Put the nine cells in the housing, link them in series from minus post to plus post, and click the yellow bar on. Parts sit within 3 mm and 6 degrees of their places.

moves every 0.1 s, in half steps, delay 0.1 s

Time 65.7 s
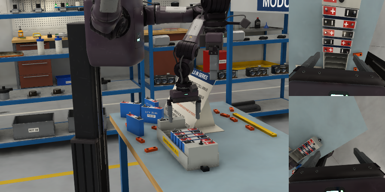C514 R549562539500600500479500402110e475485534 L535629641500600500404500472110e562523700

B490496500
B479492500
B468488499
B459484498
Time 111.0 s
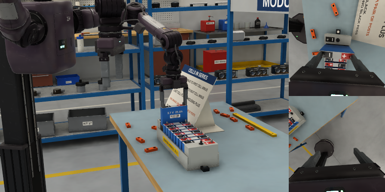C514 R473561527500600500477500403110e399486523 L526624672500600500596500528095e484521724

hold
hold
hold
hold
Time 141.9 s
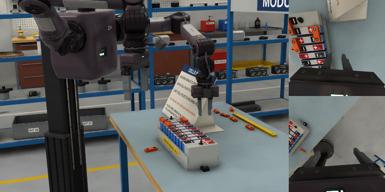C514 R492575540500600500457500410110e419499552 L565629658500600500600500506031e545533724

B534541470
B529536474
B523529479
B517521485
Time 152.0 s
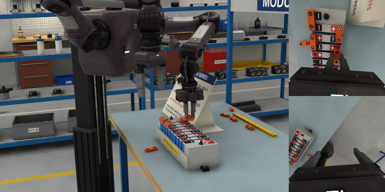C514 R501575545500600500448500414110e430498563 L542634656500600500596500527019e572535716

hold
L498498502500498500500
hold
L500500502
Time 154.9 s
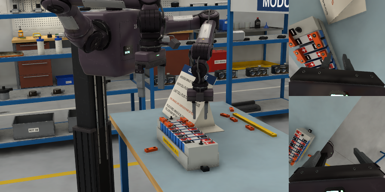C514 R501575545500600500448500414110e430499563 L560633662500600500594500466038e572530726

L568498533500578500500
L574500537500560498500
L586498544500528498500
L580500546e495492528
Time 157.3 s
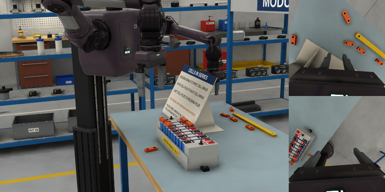C514 R501575545500600500448500414110e430499563 L582634774500600499572500431038e515539797

L449498612e442476511
L447498613e448470508
L447498613e460474504
L443498601500504500500e462480502
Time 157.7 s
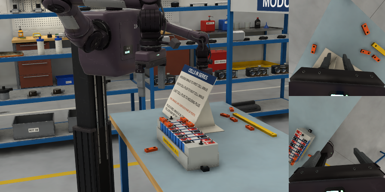C514 R501574545500600500448500414110e430499563 L572633799500600500572500431038e504533798

L434500579500512500500e452488502
L434498551502518498500
L445498525502522498500
L448504506500526500500
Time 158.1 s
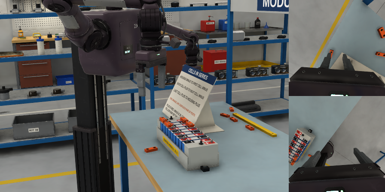C514 R501574545500600500448500414110e430498563 L558634815500600500564500424038e493529798

L446514498500528500500
L452538500500522500500
L468570501500512500500e502520502
L484580501e516532505
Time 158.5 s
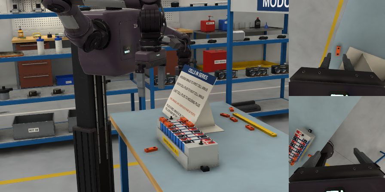C514 R501575545500600500448500414110e430499563 L548640815500600500550500413038e490530798

L494564500e524532503
L498540500
L496516498
L498500498
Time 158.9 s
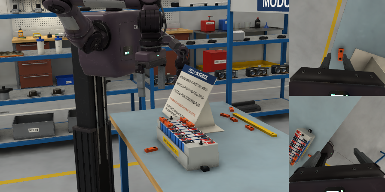C514 R502574545500600500448500414110e430499564 L547653815500600500549500413038e493534799

hold
hold
hold
hold
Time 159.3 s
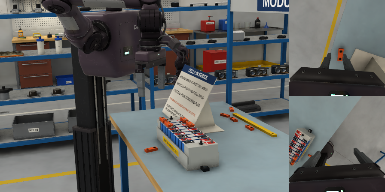C514 R501574545500600500448500414110e430499564 L547653815500600500549500413038e493534799

hold
L493518488496500500500
L491536478490498500500
L495538478488498499500
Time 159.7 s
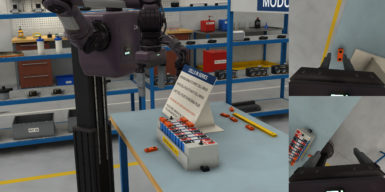C514 R501574545500600500448500414110e430499564 L547656813499600497549498413038e495536799

L497534482490500498500
L496522490
L498510494498500500500
hold
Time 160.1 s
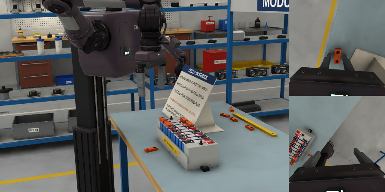C514 R502574545500600500448500414110e430499564 L546662810500600492550493414038e497539799

hold
hold
L498500498500500500462
hold
hold
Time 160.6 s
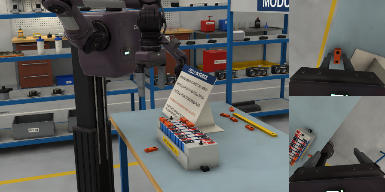C514 R501574545500600500448500414110e430499564 L546662810500600492550493414038e497539799

hold
hold
hold
hold
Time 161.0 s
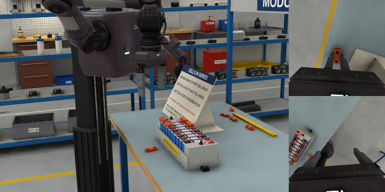C514 R501574545500600500448500414110e430499564 L546662810500600492550493414019e497539799

hold
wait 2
L497474514508500500500
L497448524518500499500e470472499
L495434522e470472497
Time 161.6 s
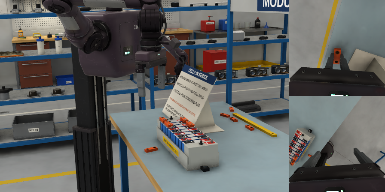C514 R502574545500600500448500414110e430499564 L546657813500600498550498413019e494536799

L499424514504500500500e472466497
L508406508502502500500e478462495
L526398503500508500500e492462494
L564428497500532502500e538476498
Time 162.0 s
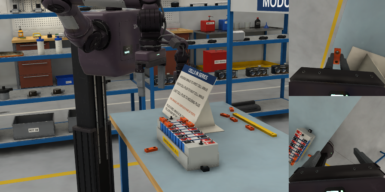C514 R501575545500600500448500414110e430499563 L551635815501600501545500411019e489528798

L598464490500556502500e584492502
L602490457500552502500e588504500
L584498422500536500500e566510497
L557498397502524500500e544518498
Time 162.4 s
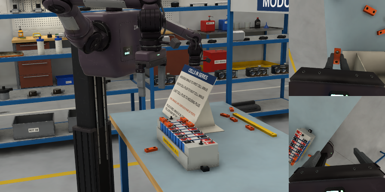C514 R502575545499600500448500414110e430499564 L572633803499600501512501401019e505528798

L541494386500516498500
L537496382500514498500
L537498382500514500500
L541500382500514500500
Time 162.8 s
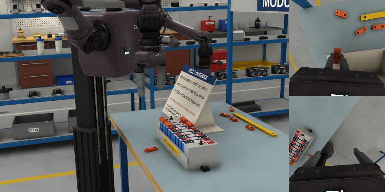C514 R501574545500600500448500414110e430499563 L580632777500600501501501400019e515531796

L541500384500514502500
L539500384500516502500
L537498382500516500500
L533496382500514498500
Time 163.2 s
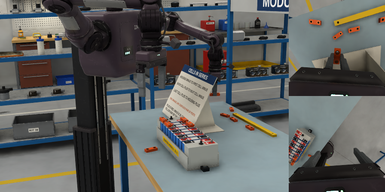C514 R502575545500600500448500414110e430499564 L589633754499600502490502400019e532536790

L529496381500516500500
L524498379500526500500
L522498379500536500500
L519498389500542500500e571520431
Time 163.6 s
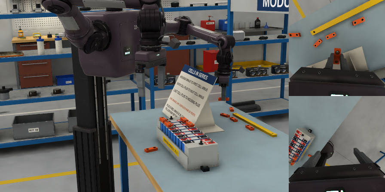C514 R501575545500600500448500414110e430499564 L595633727499600502471502404019e548543778

L512498401500540500500e559514433
L507498426500532500500e544508446
L502500448500524500500
L500498450500522500500e530498457
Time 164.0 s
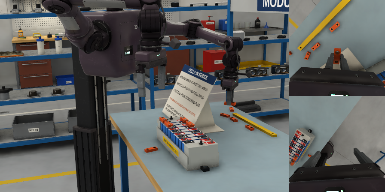C514 R501575545500600500448500414110e430499563 L597633710499600503448502415019e558545767

L495498438500526500500e534488448
L484498413500536502500e541474430
Re510500500 L471498393500544502500e544468412
Re506500500 L451496392500538500500e536472414
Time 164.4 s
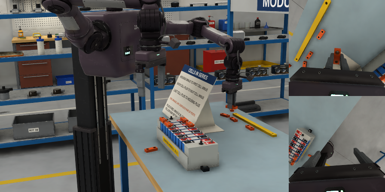C514 R502574545500600500448500414110e430499563 L595633691499600503427501432019e566540752

L427498401500526500500e526478423
L410498416500520500500e521490435
L399498429498518502500e513490435
L393498439500516502500e511490431
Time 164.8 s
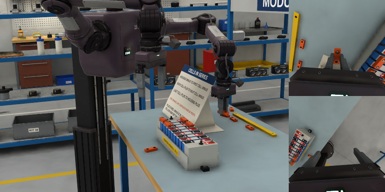C514 R501574545500600500448500414110e429499563 L573633670499600503415501447019e571536737

L393498441500516502500e509496428
L391500443500518502500e504496420
L391498441500518502500e500482408
L389498443500516500500e494492402
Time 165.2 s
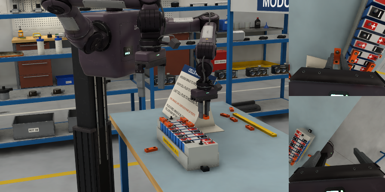C514 R501575545500600500448500414110e430499563 L552633658499600504410501457019e572534720

L391498443500516500500e488504402
L395500447500518502500e480506403
L406500448498516502500e470492403
L428504463498510502500e473490427
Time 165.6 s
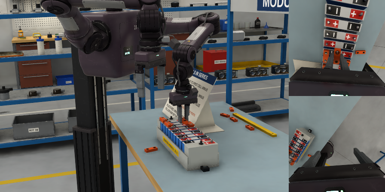C514 R501575545500600500448500414110e430499563 L529633645499600504405501469019e567533698

L455508478500506500500
L478508491500504500500
L494504500
hold
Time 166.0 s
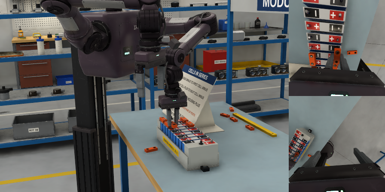C514 R501575545500600500448500414110e430499564 L523635642499600504404501472019e564534691

hold
hold
hold
hold
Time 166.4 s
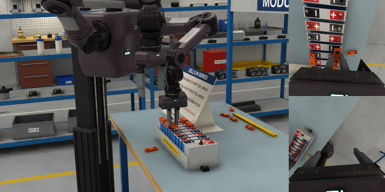C514 R501575545500600500448500414110e430499563 L523635642499600504404501472019e564534691

L500500504
L502500506
hold
hold
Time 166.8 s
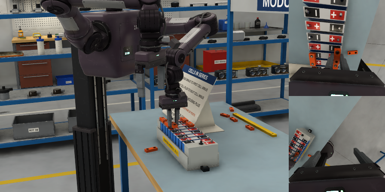C514 R501575545500600500448500414110e430499563 L524635642499600504404501472019e565534691

hold
L500508504
L500518504
L500520504
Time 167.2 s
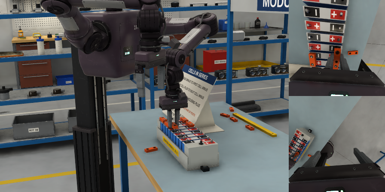C514 R501575545500600500448500414110e430499563 L524637642499600504404501472019e565535691

L500520504
hold
hold
hold
hold
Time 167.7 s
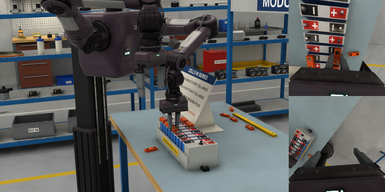C514 R501575545500600500448500414110e430499563 L524639642499600504404500472019e565536691

L498502504500500500512
hold
hold
hold
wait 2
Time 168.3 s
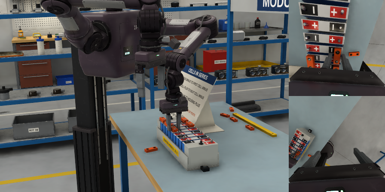C514 R501575545500600500448500414110e430499563 L524640642499600504404500472031e564536691

L500486502498500500500
L500462500492500500500
L514458507492498498500
L541478524
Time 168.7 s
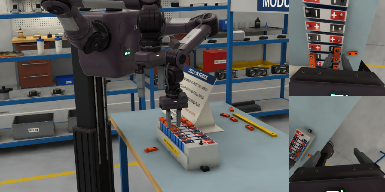C514 R501575544500600500448500414110e430499563 L525634643500600501404500472031e566533695

L570494539498496500507
L590500552500494500500
L603500559500492500500
L607500559500492500500
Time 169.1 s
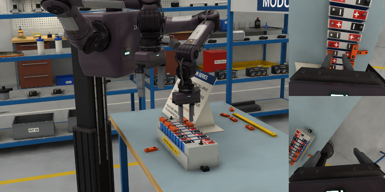C514 R501575545500600500448500414110e430499563 L547633654500600500406500467038e571531713

L605500557500494500500e506488582
L603498557500494500500e499484568
L603498557500492500500e497492564
L605498557500492500500e495496556
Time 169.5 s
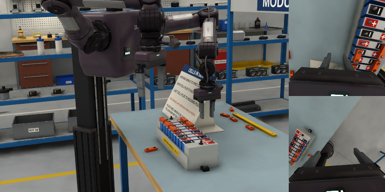C514 R501575545500600500448500414110e429499563 L567633665499600500407499463038e571528730

L605500561500492498500
L603500565500492498500
L591498574500492500500
L580498586500494500500
